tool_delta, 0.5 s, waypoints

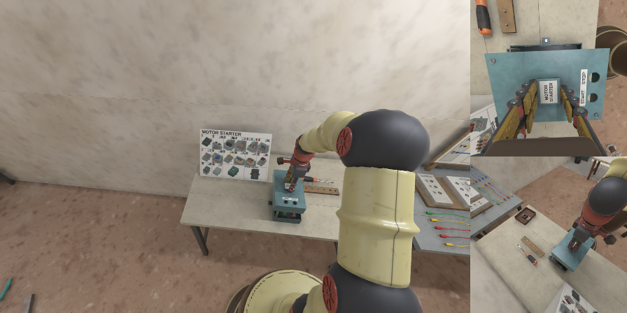R 266 768 499, -2 100 -1, -11 -1 -99, 39. Base. Camera 972, 0 75 67, 100 0 0

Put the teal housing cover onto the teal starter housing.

R516496555500501499487 B500501500
